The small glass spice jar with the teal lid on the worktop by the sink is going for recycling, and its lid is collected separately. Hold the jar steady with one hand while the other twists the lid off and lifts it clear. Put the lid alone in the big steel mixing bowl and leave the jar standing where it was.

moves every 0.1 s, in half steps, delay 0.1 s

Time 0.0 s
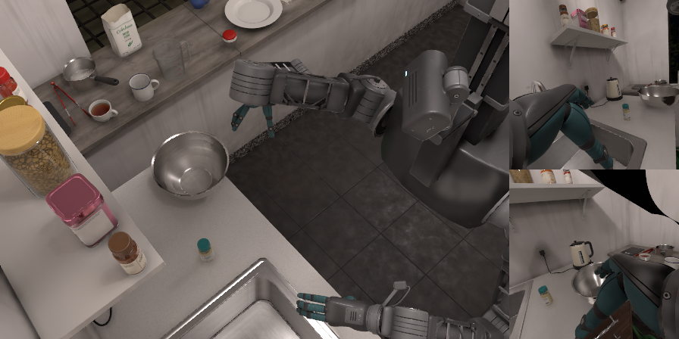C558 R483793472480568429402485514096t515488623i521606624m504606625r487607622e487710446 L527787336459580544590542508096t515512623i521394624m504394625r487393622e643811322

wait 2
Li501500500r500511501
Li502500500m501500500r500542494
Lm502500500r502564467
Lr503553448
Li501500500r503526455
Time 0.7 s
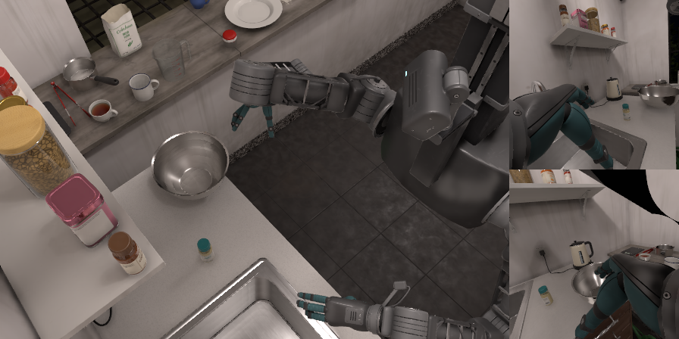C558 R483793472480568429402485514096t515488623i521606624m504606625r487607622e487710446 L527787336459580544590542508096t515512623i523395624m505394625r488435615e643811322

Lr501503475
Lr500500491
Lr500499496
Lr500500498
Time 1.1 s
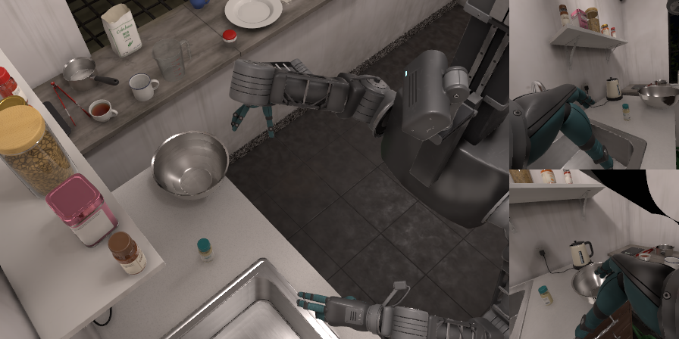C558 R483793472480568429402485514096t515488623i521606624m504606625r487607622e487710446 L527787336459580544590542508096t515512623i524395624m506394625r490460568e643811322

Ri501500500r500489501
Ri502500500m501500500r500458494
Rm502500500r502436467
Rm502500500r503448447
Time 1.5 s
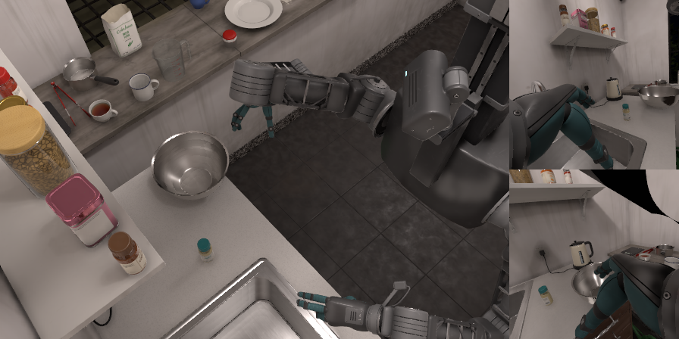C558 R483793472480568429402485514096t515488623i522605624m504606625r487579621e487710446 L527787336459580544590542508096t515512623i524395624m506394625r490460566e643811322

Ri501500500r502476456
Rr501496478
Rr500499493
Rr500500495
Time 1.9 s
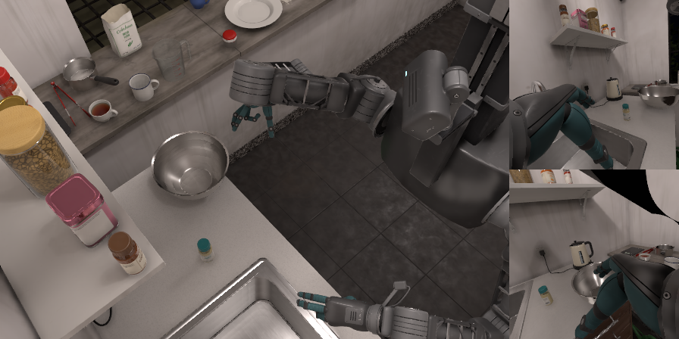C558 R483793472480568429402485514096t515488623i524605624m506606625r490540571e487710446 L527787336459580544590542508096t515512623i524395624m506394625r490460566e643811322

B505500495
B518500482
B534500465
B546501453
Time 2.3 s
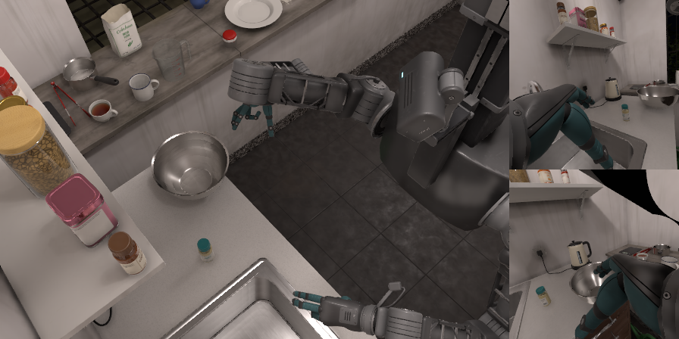C558 R483793474478568430403485517096t515488623i524605624m506606625r490540567e486710447 L522788336460580545591542506096t515512623i524395624m506394625r490460566e639811320

B550503451
B543504457
B529503471
hold
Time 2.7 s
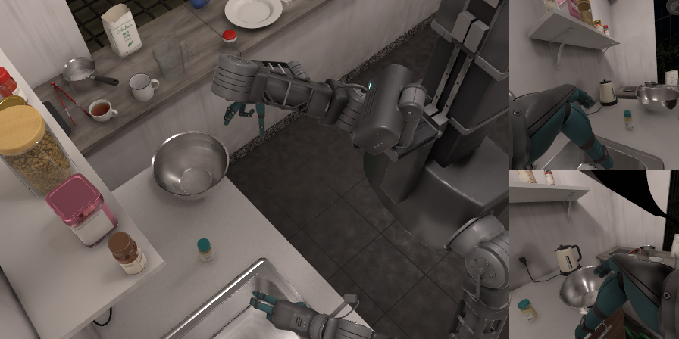C558 R476793476468568434406485529096t515488623i524605624m506606625r490540567e477710450 L497787335466580550590542494096t515512623i524395624m506394625r490460566e612811304

hold
hold
hold
hold
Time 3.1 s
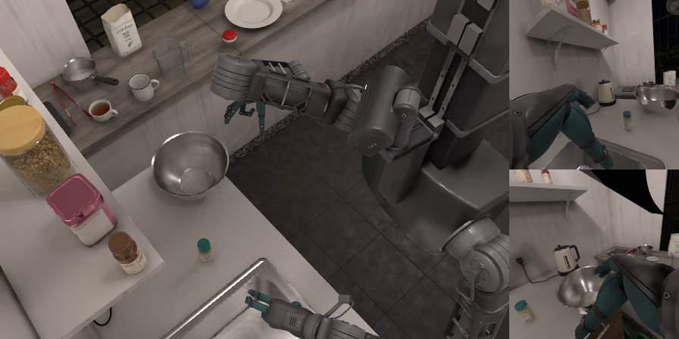C558 R476793477468568434406485530096t515488623i524605624m506606625r490540567e475710451 L497787336467580550590542493096t515512623i524395624m506394625r490460566e608811302

hold
hold
hold
R508502500499496493500t500502501i500497501m500498500e504492507 Lt500498501i500503501m500502500
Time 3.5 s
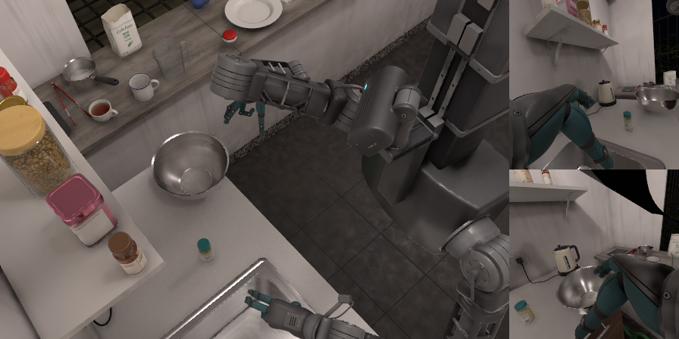C558 R476793477468568434406485530096t515488623i524605624m506606625r490540567e475710451 L496787336467580550590542493096t515512623i524395624m506394625r490460566e608811302

R521506499498490483500t500512501i500485501m500488500e508484512 L499502501t500488501i500515501m500512500
R542510501496482470500t500511501e510480516 L497504503501500499500t500489501
R559510501494478459500t500514501i500489500m500488500e510478513 L494506506503498497500t500486501i500511500m500512500
R572504503494476450500i500501499m500493500e515470510 L494506506t500495501i500499500m500502500
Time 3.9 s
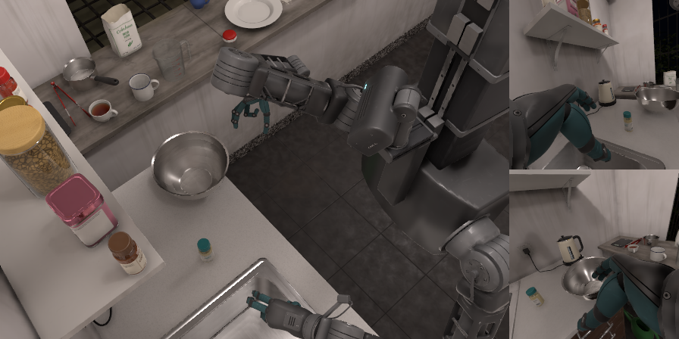C558 R483794477485570430402500522080t515498624i524591626m506596625r490540567e477707453 L496788336467580551591542493080t515502624i524409626m506405625r490460566e608811302

R578498506493476446500t500512501i500496500m500494500r500500498e510480499 L493508507504498499500t500480500i500507500m500510499r500500498
R580488509496478443500t500504500m500496500r500500499e498506480 L491510508504498499500t500494500i500503500m500503500r500500499
R580480512497480442500t500500499i500499500m500499500 L490512510506496497500t501480498i499511500m500510499r500500498
R576470510496484440500t501514499i500492500m500491499r500500499 L490512510506496497500t500508499i500498499m501499500r500500501
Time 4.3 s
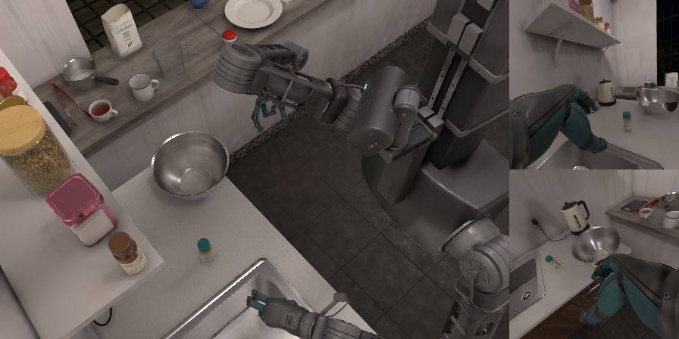C558 R501793478522566428408538506065t515508625i524587625m506589625r490540565e478704453 L494790338467579552591541496060t515488625i524413626m506412625r490460565e607812304

R575462512496488440500t500500499i500498500m500497500r500500501 L487514512507496496500
R569452512499490441500t500512499i500491500m500492499r500500499 L486516514507496496500i501495500
R563446511500490439500t499493500i500502500m500502500r500500501 L483518514507496496500
R558438508501494438500e494526464 L483518514507496496500
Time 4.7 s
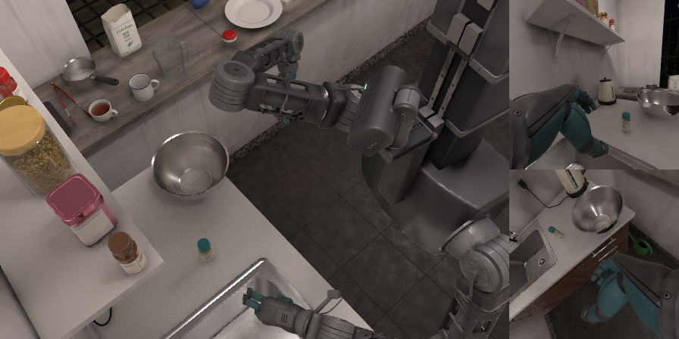C558 R517784481553548430431573498052t515515624i524582625m506582625r490540565e475712445 L492793340468577555592538501068t515494624i524412625m507411625r490460566e606813307

R554430507501496438500e499510470 L484518515507496496500
R547424505503498439500e498518472 L484520515507496496500
R538420502503498439500e494538470 L481520515510496496500
R530416496506502439500e494546470 L481520515510496496500
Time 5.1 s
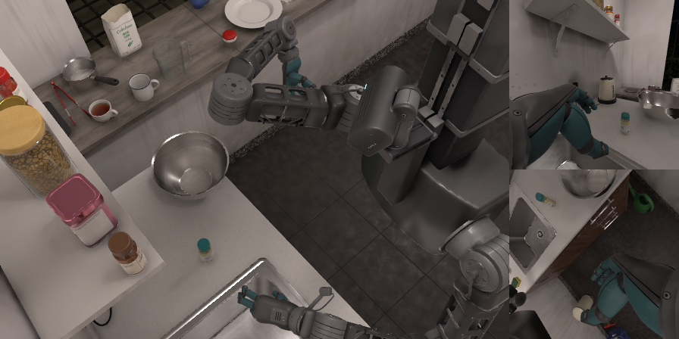C558 R528768482570522432469595499062t515508624i524585625m506585625r490540566e474717438 L488797344469575559593535505069t515495624i524412626m507411625r490460566e604815311

R521412493507502441500e495550472 L483520514509496497500
R513410490508504439500e495552469 L484520515507496496500
R505410485508506439500e498546472 L483520514507496496500
R493408479510508441500 L481518515509496497500
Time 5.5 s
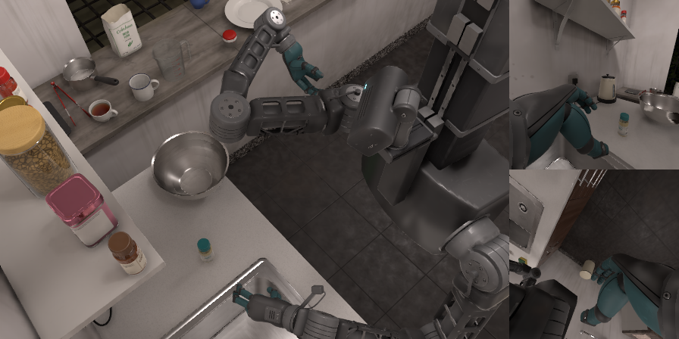C558 R533749480572495431511599505062t515508624i524586625m506585625r490540566e472726432 L484801347469572562594532510069t515495624i524412626m507411625r490460566e603816315

R486408474513508441500e499564476 L483520514509494497500
R478412468513510441500 L484520515510494496500e496500504
R470416463514512442500 L484520515510496496500e495498489
R461420457514512442500 L481520512507496496500e493500493
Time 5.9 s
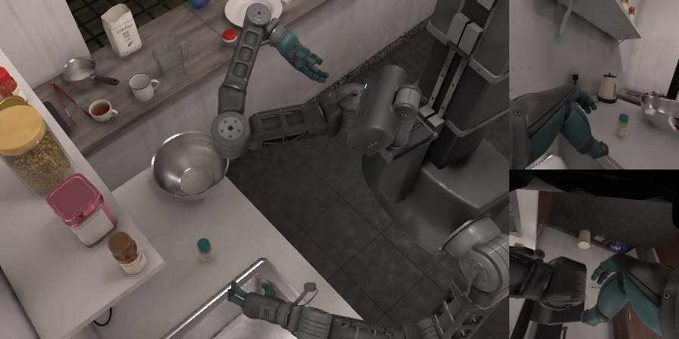C558 R529730474561474425551585512062t515508624i524586625m506585625r490540566e472738427 L481805350469568566595529515069t515495624i524412626m507411625r490460566e602817318

R453422454517512442500e507582496 L483520514507496496500e493500507
R446430449518514444500e511620517 L483520517509496497500e493500501
R440438443518516444500e518632536 L484522515509496497500e493496490
R435446438518516444500e524626546 L483520514509496497500e493496496
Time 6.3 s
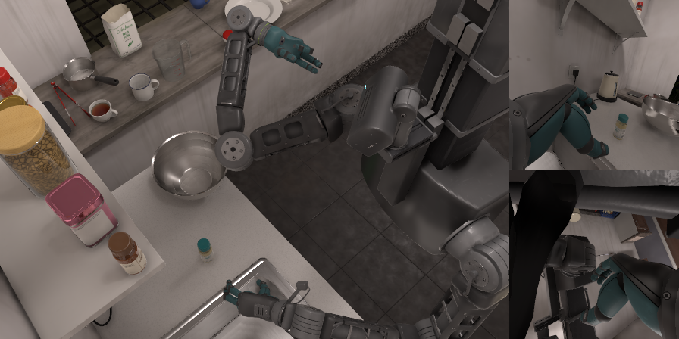C558 R518714464541464416582556516062t515508624i524586625m506585625r490540566e474754426 L477809353468565569595525519069t515495624i524412626m507411625r490460566e600817317

R428454433520516445500e533618560 L481520512509496497500e493500507
R424464432522518448500e538610574 L483520517509496497500e491500503
R421474429524518447500e542596587 L484520515509496497500e492496491
R418484426525518448500e546584597 L483520514509496497500e492498494
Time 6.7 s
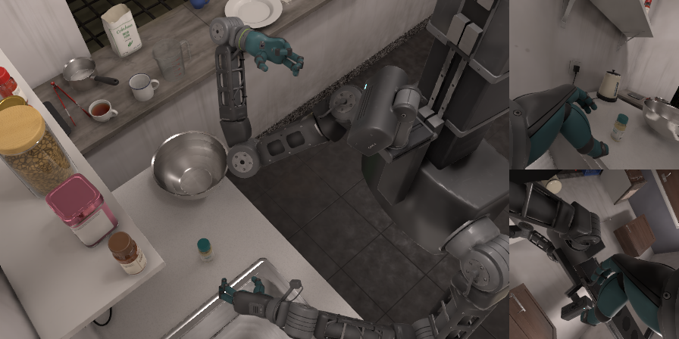C558 R502705450517467407598518512062t515508624i524586625m506585625r490540566e480778437 L473813356468561572595522523069t515495624i524412626m507411625r490460566e598816317

R417494425524518450500e542562587 L483520514510496499500e490496496
R418504426524520452500e533540557 L483520517511496497500e490496493
R420512425525520454500e523524533 L483520514510494496500e489496497
R421522426526520455500e519520526 L481518512509496497500e489496497
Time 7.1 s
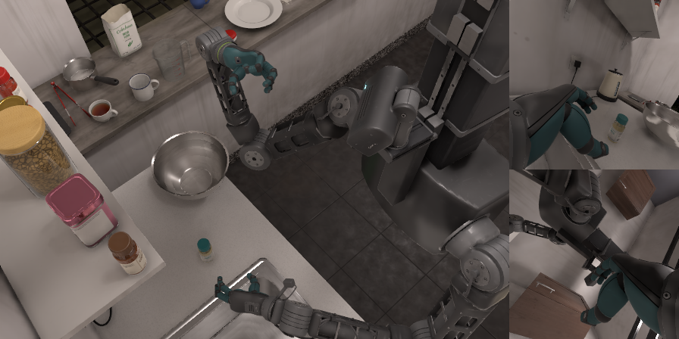C558 R485705434496483402598482499062t515508624i524586625m506585625r490540566e488791453 L470817360467556576594518528069t515495624i524412626m507411625r490460566e596815315

R422532427528520457500e519516526 L483520517509496497500e489494494
R425542430528520457500e519516526 L484522515510496499500e487496498
R428548430529520458500e516514526 L484520515510496499500e487496498
R432556435529520461500e515512527 L481520515510496499500e486496497
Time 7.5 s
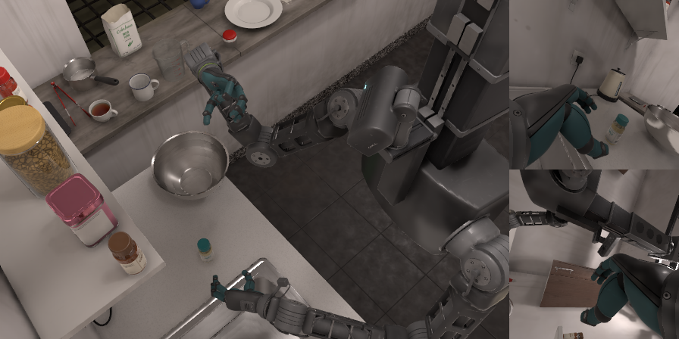C558 R468713419481507402586454480062t515508624i524586625m506585625r490540566e492795458 L466821362465552578594515532069t515495624i524412626m507411625r490460566e594814315

R436562436529520461500e515510527 L481520515509496497500e486496502
R441570441531520463500e516508526 L484520515509496497500
R446576444532520464500e514506526 L484518515510496499500
R450582448531520465500e514506526 L484520515510496499500
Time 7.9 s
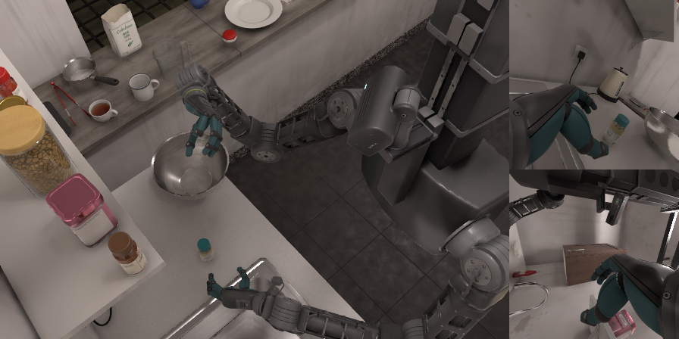C558 R454727406474535410567439457062t515508624i524586625m506585625r490540566e495797463 L462825366464547580593511535069t515495624i524412626m507411625r490460566e591814315

R454588449532520467500e512504524 L483520517510494499500
R460592455533520468500e511502523 L483520517511494497500
R466590461530518471500 L484518515510496499500
R481558477519512482500 L490510510506498500500
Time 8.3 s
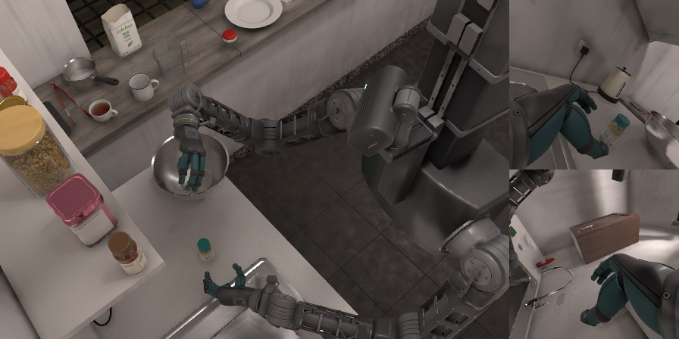C558 R445747396474561425544438435062t515508624i524586625m506585625r490540566e497798468 L459829369462541583592507539069t515495624i524412626m507411625r490460566e589815320

R493522490
hold
R500498500500500500500 L500502500
hold
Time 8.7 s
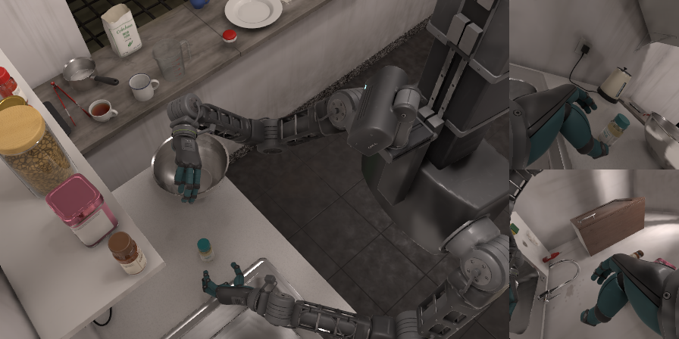C558 R444753394475566429539440430062t515508624i524586625m506585625r490540566e498798470 L458829370461540583592507540069t515495624i524412626m507411625r490460566e588815321

hold
R492542488514506489500 L494506506504498499500
R482584476529514478500 L487514512510496499500
R481608471536520471500e508502514 L485516517510496499500
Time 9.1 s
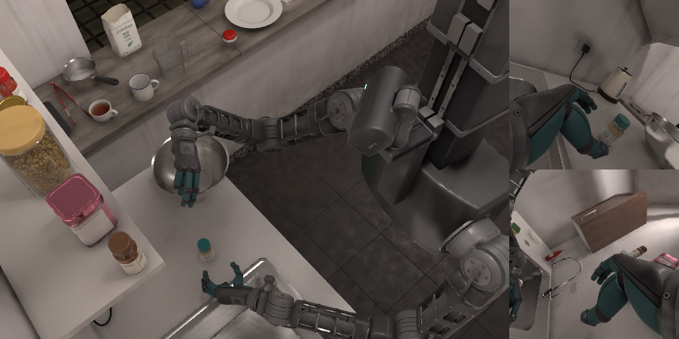C558 R443758392477572435533443425062t515508624i524586625m506585625r490540566e498798471 L457830371460538584591506541069t515495624i524412626m507411625r490460566e587815321

R486610477536520474500e508502512 L487514515508496500500
R493612481537520475500e508502512 L490512512508496500500
R499612487539520477500 L490512512510496499500
R504612493539520477500 L491508511507498499500
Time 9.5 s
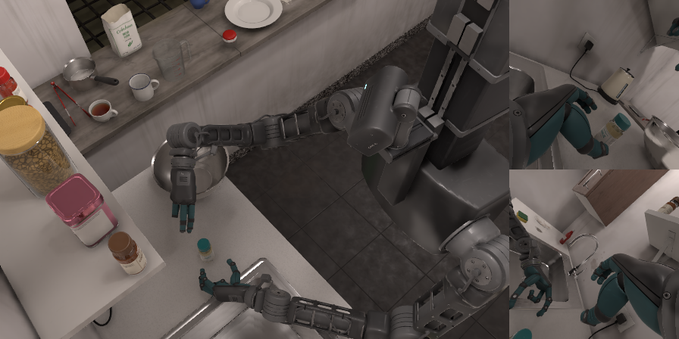C558 R440782389485590459512461409062t515508624i524586625m506585625r490540566e500798473 L454833374458532585590503543069t515495624i524412626m507411625r490460566e585814324

R509612497540518478500 L493506510506498500500
R514606500540518481500 L494506508506498500500
R518598505537516484500 L496504507
R517574506529512489500e506506497 L497502506503498500500
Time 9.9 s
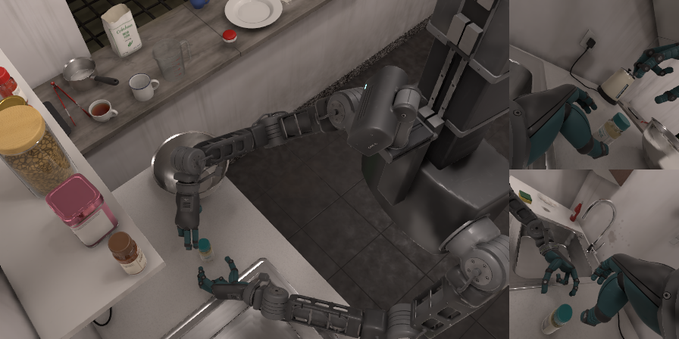C558 R443805389495599488495487401062t515508624i524586625m506585625r490540566e501798476 L453834376457528586589500545069t515495624i524412626m507411625r490460566e583814325

R511548506520508492500
R506522503
hold
hold
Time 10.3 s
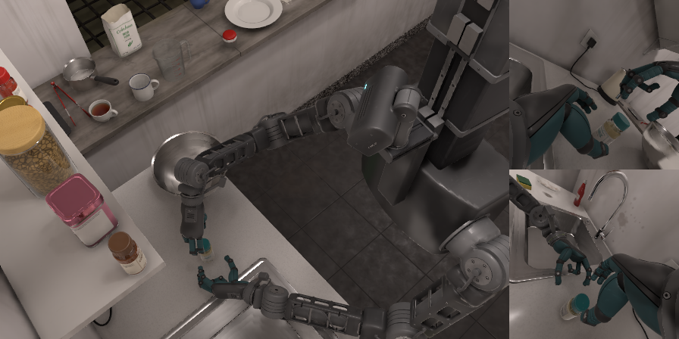C558 R445814391500600500490500400062t515508624i524586625m506585625r490540566e501798475 L452835377456528586589500545069t515495624i524412626m507411625r490460566e583814326

R500500500
R500502500500502500500t500501500 L499500501t500497501m500501501
R498516504501506501500t501508500i500497500m500497500r500500499 L491504514t500498500i500501499
R498528507501510501500t500501500i500499500m500500501r501500500 L481512529i500501500
R498522507500508500500t501510500i500495500m500495500r500500499 L469520554503502500500e450480514
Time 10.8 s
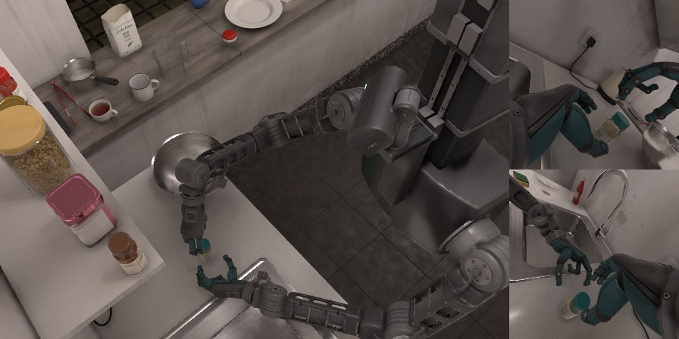C558 R445816391500600500487500401058t515512625i524584625m506584625r490540566e502799476 L451835379456528586589500545066t515493625i524412625m507412626r490460566e582814327

Rt500498500i500499500m500499500r500500501 L462526570e433468511
L463522566500500500500e433464511
L472516552t500494500i500505500m500506499e447468514
R501500499i500501500 L485512534i500511500m500511500e466478513
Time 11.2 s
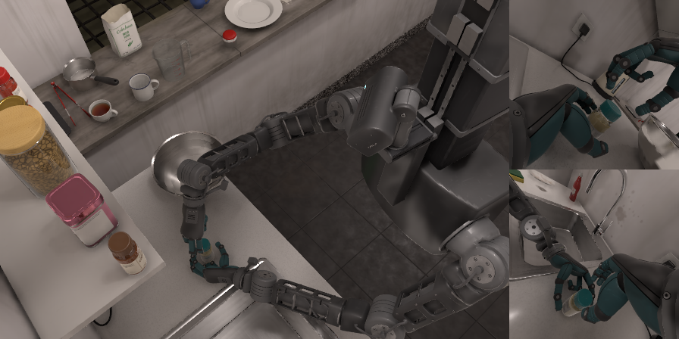C558 R445818392500600500485500401056t515512625i524582625m506583625r490540566e504800477 L444839392457527586589500545066t515493624i524413626m507412626r490460566e570808329

L491508520m500505500
L494506508t500496500i500505500m500505500
L497502503t500496500i500502500m500503500
Lt500496500
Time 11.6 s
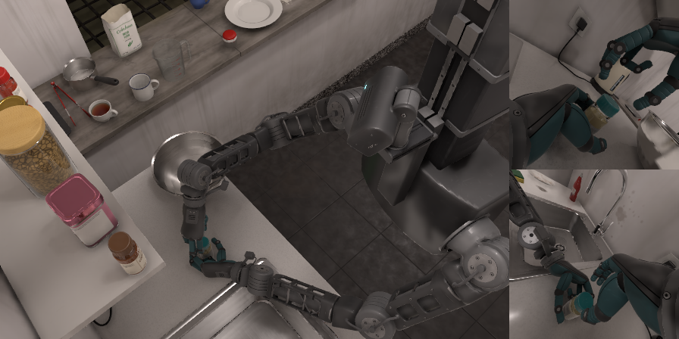C558 R445818392500600500485500401057t515511625i524583625m506583625r490540566e503800477 L442841395457527586589500545050t515487624i524423626m507421626r490460566e564804330

Lt500496500i499504499m500503499
L500500500t501482497i499511498m499509497r500500498
Lt500496500i500505500m500505500r500500501
Lt500497501i500503501r500500501
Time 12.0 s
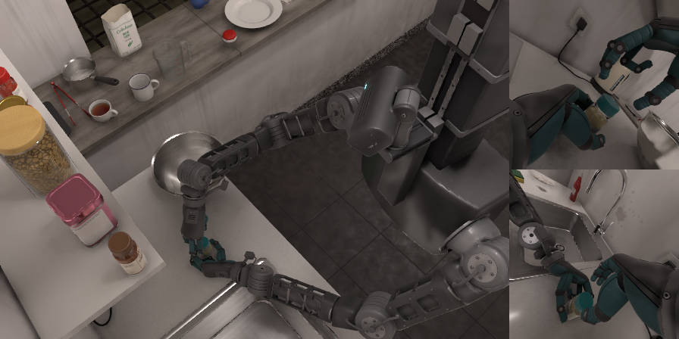C558 R445818392500600500485500401057t515511625i524583625m506583625r490540566e503800477 L442841395457527586589500545032t516476623i523430624m506428624r490460565e564804330

Lt499506501i500502501m500497501r500500501
Li500504500
Lt500502500i500506500m500498500
Li500505500
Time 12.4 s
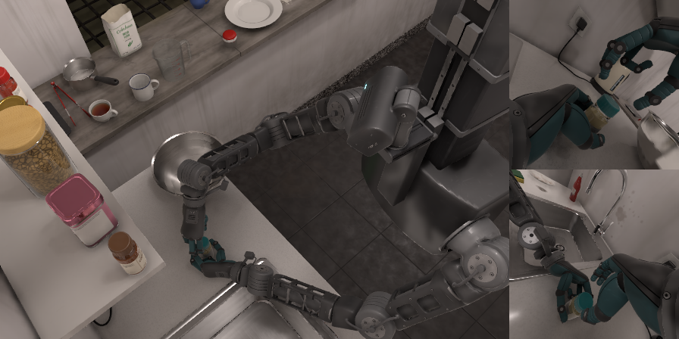C558 R445818392500600500485500401057t515511625i524583625m506583625r490540566e503800477 L442841395457527586589500545036t515480624i523432625m506426625r490460566e564804330

Lt501491499i500503499m500503499
Lt502475494i499509497m499511497r500500497
Lt504462486i498516494m499518494
Lt503464485i497519493m499516494r500500497
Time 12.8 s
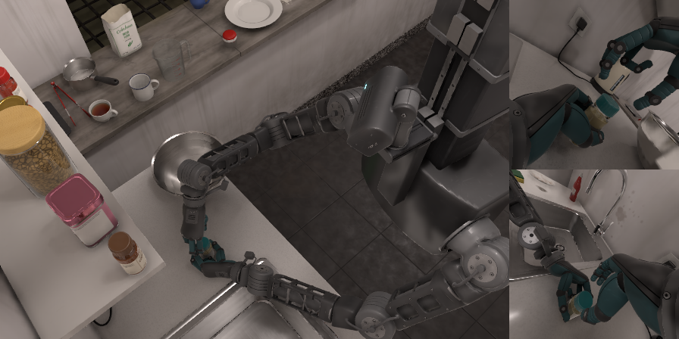C558 R445818392500600500485500401057t515511625i524583625m506583625r490540566e503800477 L442841395457527586589500545024t516472623i524436625m506431624r490460564e564804330

Lt503467486i497521492m500517494r500500497
Lt501468486r500499497
hold
Lr500499498
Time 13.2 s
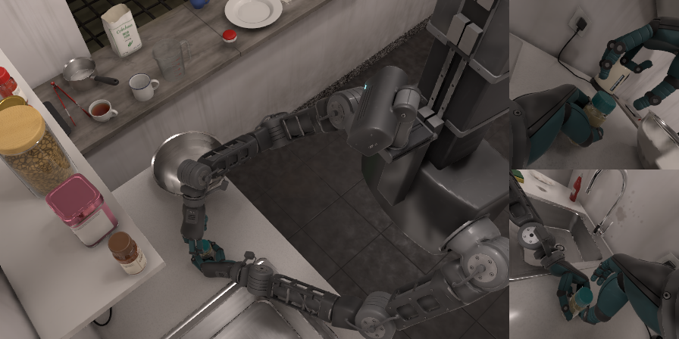C558 R445818392500600500485500401057t515511625i524583625m506583625r490540566e503800477 L442841395457527586589500545016t517469622i523440623m507435623r490458560e564804330

hold
R501502499 Li498517494r500499498
R503510497
R504522496 Lt501469486r500500498
R503532494
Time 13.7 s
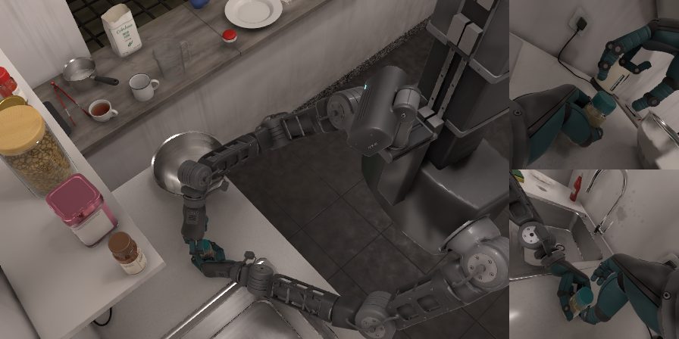C558 R445819391500600500485500401057t515511625i524583625m506583625r490540566e504800477 L442841395457527586589500545016t517469622i524440623m507435623r490456557e564804330

R502536493t500504500i500496500m500497500
R502530496t500510499i500495499m500495499r500500499
R500520497t500503500i500497500m500497500
Rt501512498i500494499m500494499
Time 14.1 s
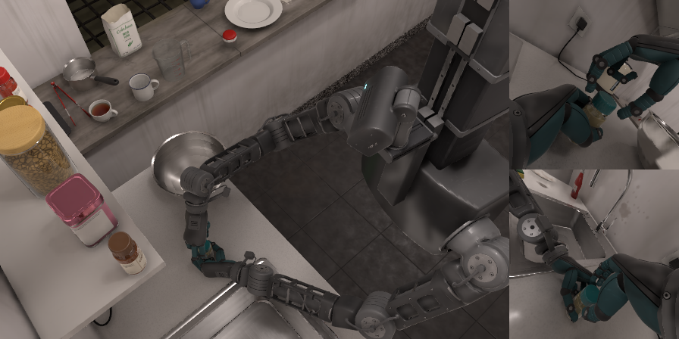C558 R446825390500600500485500401048t515516624i524579625m506579625r490540566e506802476 L442841395457527586589500545016t517469622i524440623m507435623r490457557e564804331

R500502497t500497501i500500501m500500501
Rt500497500i500501500r500500501
Rt499497501i500496501m500496501
R500500500i500495500
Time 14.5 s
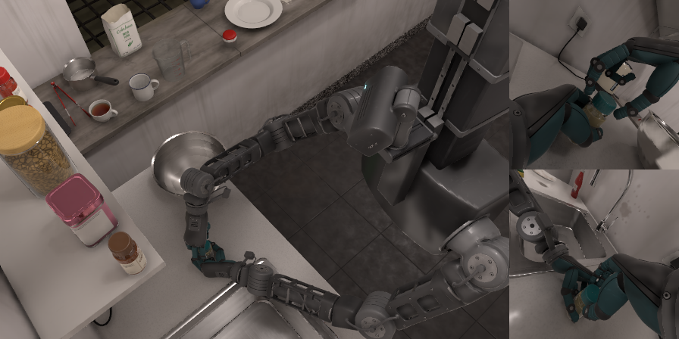C558 R446826390500600500485500401047t515516624i524578625m506578625r490540566e506802476 L442841395457527586589500545016t517469622i524440623m507435623r490457557e564804331

Rt500501500i500495500
Rt500499500i500494500m500495500 Lt500469486i496516494m498514493
Rt500499500i500494500m500495500
Ri500494500m500495500
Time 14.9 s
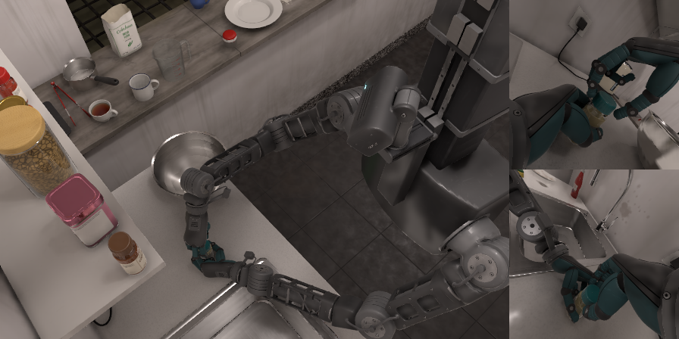C558 R446826390500600500485500401040t515516625i524571626m506571626r490540566e506802476 L442841395457527586589500545016t516469622i523440623m506435623r490457557e564804331

Rm501500500
Rt501511498i499495498m500495498r500500499
Rt502526494i499488496m500489495r500500497
Rt504538487i498482493m499482492
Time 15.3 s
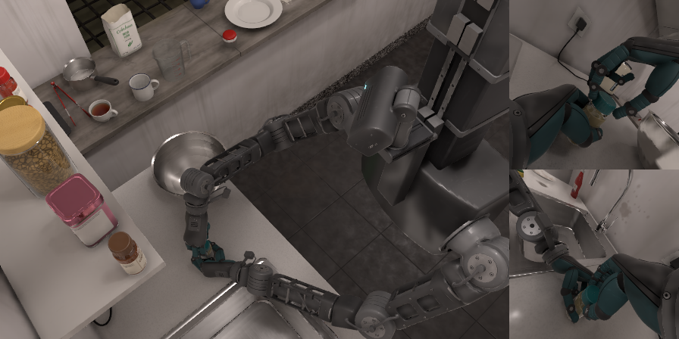C558 R445826390500600500485500401033t515520624i524568625m506569625r490540566e506802476 L442841395457527586589500545016t516469622i522440623m506435623r490457556e564804331

Rt504538486i497480493m499481492r500500497
Rt504536487m499480492r500500497
Rt503528492i498484496m500484495
Rt503529491i498483495m501484494r500500497
Rt504533488i498481494m501482493r500500497
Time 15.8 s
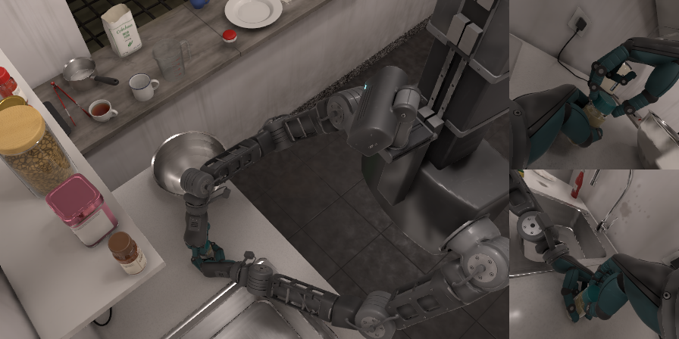C558 R446826390500600500485500401030t515522624i523567625m505568625r490540562e506802476 L442841395457527586589500545016t516469622i522440624m506435623r490457556e564804331

Rt503528492i498485495m500485494
Rr500501497
Lt500469487m500515493
Rr500501498
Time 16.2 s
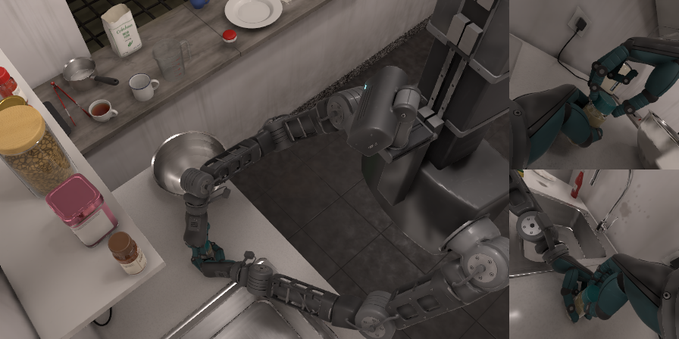C558 R445826390500600500485500401030t515522624i524566625m506568625r490541558e506802476 L442841395457527586589500545016t516469622i522440624m506435623r490457556e564804331

R500500500500492500500 L503500500500502500500
R500500500500480500500r500501499 L503500500499504499500
R500500500500466500500 L501500504499508499500
R503500500500456500500t501532489i497483494m500484493r500501499 L504500504497512500500
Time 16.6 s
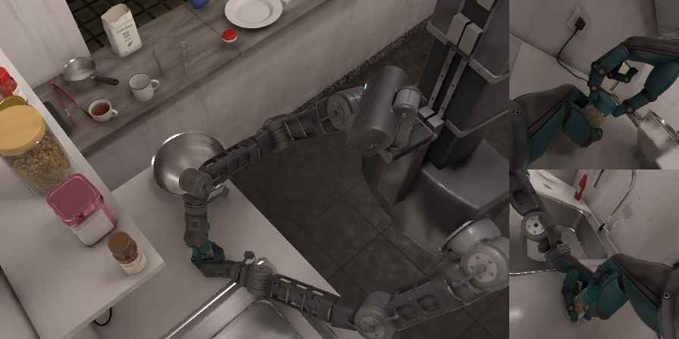C558 R445826390500600500491500400030t517521624i524566625m506567625r490542556e505801476 L442841395458528586590500544016t516469622i522440623m507435623r490457556e563803330

R501500499501448499500t500537486i497481493m500484493 L503502500494516500500t499469487i499515495
R501500501500442497500t498541484i497479493m500483493 L504504499493518498500
R501498501499436499500t494541484m500485493 L504504499493520498500
R503498503500430500500t491540484i497478492 L504504499494520500500t498467486i498512496
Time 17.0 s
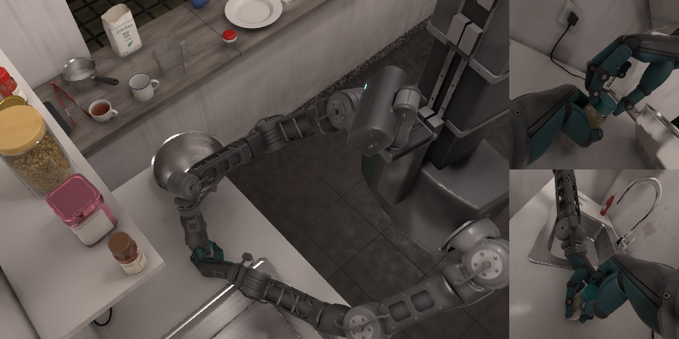C558 R446826390500600500526500403029t525522624i524567625m506564624r490543555e499798472 L442841396465532588593502536016t516470623i523442623m507436623r490457555e554793322

R504500502501420499500t486538484 L506504497496516498500
R504498502501410499500e446456449 L506504497496514498500e479468498
R501498501501424499500t484538484i499476491e451452464
R499500501500458500500t491539484i498478492m500483492
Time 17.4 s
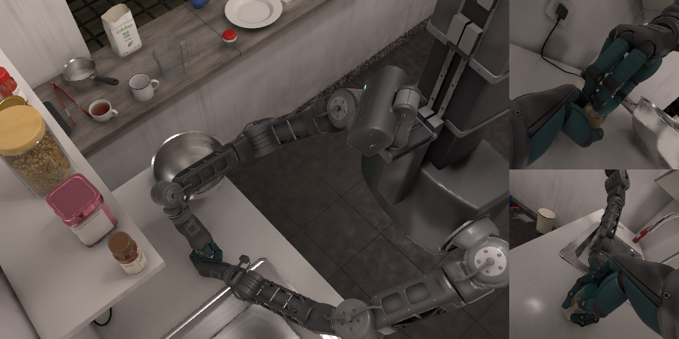C558 R446826390500600500572500431029t521522624i523567625m505566625r490543555e489791464 L443841396474535590596503527015t517470623i524442623m507436623r490456556e548784321

R500500500t499538485m500479491 L507504499500504500500
Rt506537486i496481493m499477490 L506504500
hold
Rt510537486 Lt496470486i498513495m498514492
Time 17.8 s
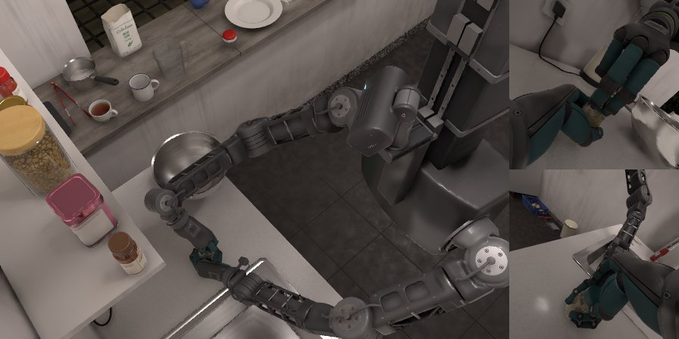C558 R446826391501600500584500446029t506523623i524565625m508570626r490543555e486787462 L443841396476535591597503524015t517468623i524441624m507436623r490456556e546782321

R497500497499488501500e490486496
R497500497499464501500t511537486e473464487
R497500497500438500500e458440474
R497500497501414501500e451424458
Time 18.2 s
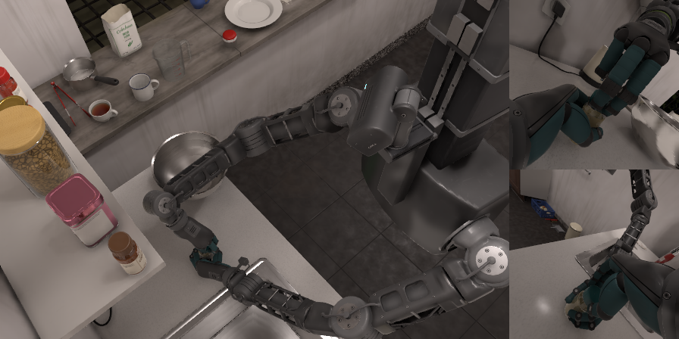C558 R446826390501600500590499456029t510523623i524565625m507569625r490543555e484784460 L443841396477535591597503524015t517468622i524441623m506436623r490456556e546782321

R494500497499400501500e455418447
R496500496499396501500e463420444
R497500497500396500500e471418450
R497500497501394501500e477416456
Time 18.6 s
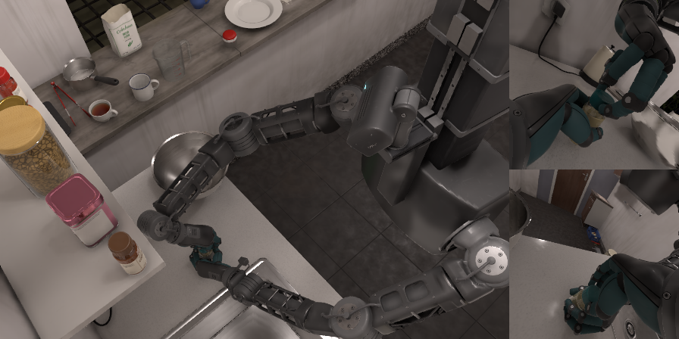C558 R446826390501600500598499521030t514522624i524566625m506568625r490543555e475768451 L443841396477535591597503524015t517468622i524441623m506436623r490456556e546782321

R497500497499394501500t505539485i497480493m499479491e481416463
R499500496499394501500e487412471
R499500496499394501500e492422483
R499500499499394501500 Lt495469487i498511496m500515492
